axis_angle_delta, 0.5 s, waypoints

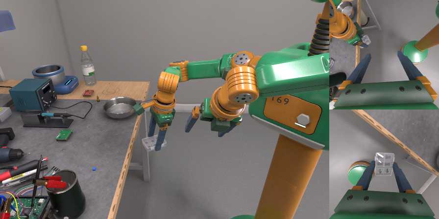R 338 -315 60, 8 -22 -97, -29 -94 18, 52. L 306 -138 180, -25 -50 -83, -73 66 -18, 80. Camera 715 166 545, -57 -64 -51, -75 67 -1

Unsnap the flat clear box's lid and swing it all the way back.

right position: -0.6 4.8 0.3; rotation: 0.07 0.04 1.00 10.3; gripper: 4.2
left position: 1.4 -3.2 -4.4; rotation: -0.42 0.45 0.79 21.2; gripper: 5.9
